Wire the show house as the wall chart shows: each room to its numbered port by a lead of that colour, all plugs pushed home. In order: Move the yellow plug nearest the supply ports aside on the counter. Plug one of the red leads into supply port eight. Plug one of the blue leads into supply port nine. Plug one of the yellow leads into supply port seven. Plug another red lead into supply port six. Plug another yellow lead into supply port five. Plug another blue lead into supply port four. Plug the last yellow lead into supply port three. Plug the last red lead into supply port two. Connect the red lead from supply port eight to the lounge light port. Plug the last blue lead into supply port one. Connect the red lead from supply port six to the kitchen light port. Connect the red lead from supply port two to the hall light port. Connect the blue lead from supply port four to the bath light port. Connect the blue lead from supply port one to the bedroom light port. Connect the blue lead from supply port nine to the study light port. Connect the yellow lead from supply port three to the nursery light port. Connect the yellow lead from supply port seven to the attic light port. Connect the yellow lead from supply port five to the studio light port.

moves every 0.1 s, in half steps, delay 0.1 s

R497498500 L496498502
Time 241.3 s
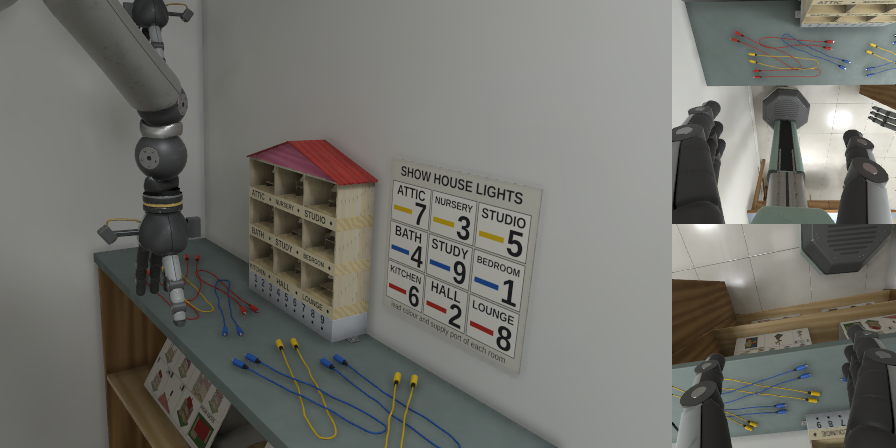C514 R436593480500600501450499587126t500425645i523574647m500574647r477574647e417470428 L401503592501600500550500414126t500576645i523426647m500426647r477426647e328424616

B502497500
B506489500
L500500497 B511479500
B517469500
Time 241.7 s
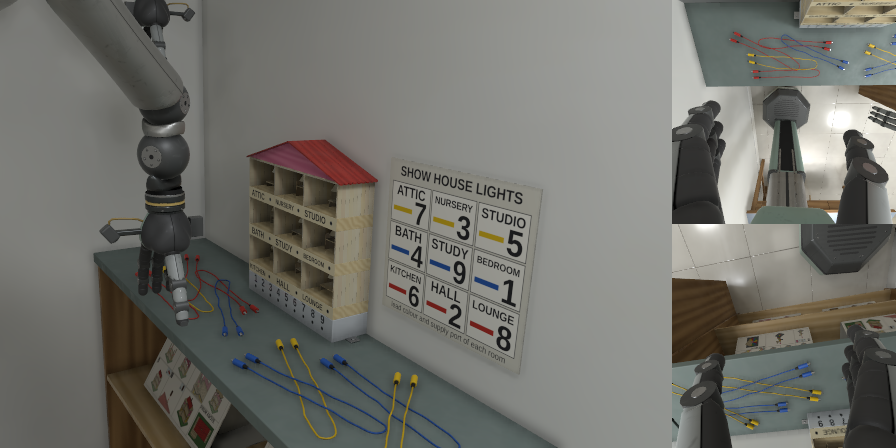C514 R439592478500600500450500587126t500425645i523574647m500574647r477574647e422470425 L404503591501600500551499414126t500576645i523426647m500426647r477426647e332424613

B522460500
L507500493 B526452500
B528448501
B529446501
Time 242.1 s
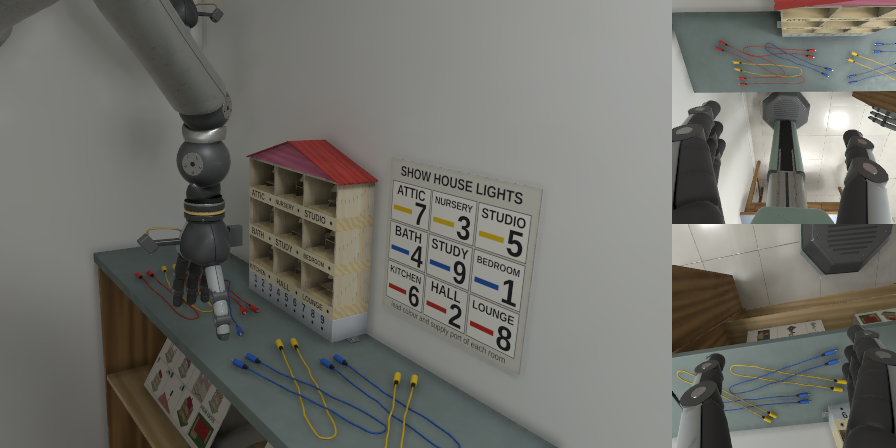C514 R460593465499600500450499586126t500425645i523574647m500574647r477574647e441470413 L426503578500600500551500414126t500576645i523426647m500426647r477426647e352424601

B530444500
B529445500
B527449500
B526453500
